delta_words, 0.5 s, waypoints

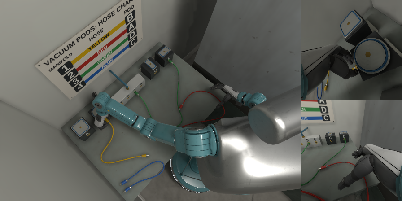R 372 1050 414, -62 77 -12, -18 1 98, 96, tips 15 -12 123, 21 106 124, 4 106 125. L -248 1115 291, 26 95 16, 51 -28 82, 24, tips 13 -27 124, 22 -66 126, 8 -67 125. Base. Camera 1181, 0 94 35, 100 -1 0

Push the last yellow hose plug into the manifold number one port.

R right 0 tipaway 0 L right 17 up 33 near 16 tipaway 17 tipleft 18 open 1t502501500i501499500m499500500 B500500500
